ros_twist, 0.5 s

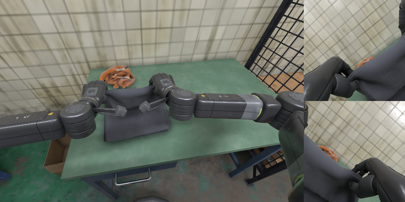R 530 -93 973, 55 7 -83, 82 12 55, 3, tips 18 42 123, 29 59 126, 4 60 127, -13 51 122, -28 52 109. L 520 112 972, 56 -3 -83, -83 5 -56, 2, tips 16 -43 122, 16 -61 126, 3 -59 126, -13 -54 122, -28 -54 109. Base. Head -9 43. Camera 107 -12 1354, 68 -11 -73, -15 -99 1

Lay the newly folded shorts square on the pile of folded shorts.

right_twist: {linear: {x: -0.043, y: -0.003, z: -0.037}, angular: {x: 0.01, y: -0.04, z: 0.01}}
right_gripper: {position: 0.000}
right_thumb: {thumb_x: 0.000, thumb_y: 0.000, thumb_z: 0.000}
right_index: {index_x: 0.000, index_y: 0.000, index_z: 0.000}
right_middle: {middle_x: 0.000, middle_y: 0.000, middle_z: 0.000}
right_ring: {ring_x: 0.000, ring_y: 0.000, ring_z: 0.000}
right_little: {little_x: 0.000, little_y: 0.000, little_z: 0.000}
left_twist: {linear: {x: -0.042, y: -0.004, z: -0.038}, angular: {x: -0.01, y: -0.05, z: 0.01}}
left_gripper: {position: 0.000}
left_thumb: {thumb_x: 0.000, thumb_y: 0.000, thumb_z: 0.000}
left_index: {index_x: 0.000, index_y: 0.000, index_z: 0.000}
left_middle: {middle_x: 0.000, middle_y: 0.000, middle_z: 0.000}
left_ring: {ring_x: 0.000, ring_y: 0.000, ring_z: 0.000}
left_little: {little_x: 0.000, little_y: 0.000, little_z: 0.000}
cmd_vel: {linear: {x: 0.000, y: 0.000}, angular: {z: 0.000}}
head: {pan: 0.00, tilt: 0.00}
